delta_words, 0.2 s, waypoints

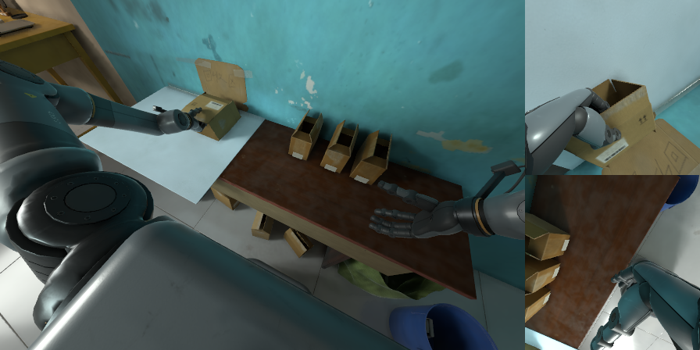R 291 392 187, -71 39 59, 30 92 -24, 96, tips 17 -13 122, 29 105 124, 6 107 125, -18 107 121. L -284 492 681, 25 1 97, 13 -99 -3, 3, tips 17 -37 124, 24 -57 124, 6 -55 124, -13 -53 121. Camera 1137, 0 82 57, 100 0 0

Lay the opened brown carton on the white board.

R right 0t500500500i500502500m500500500r500499500 L right 5 up 2 near 3 open 20t500512499i501491500m500489500r499492499
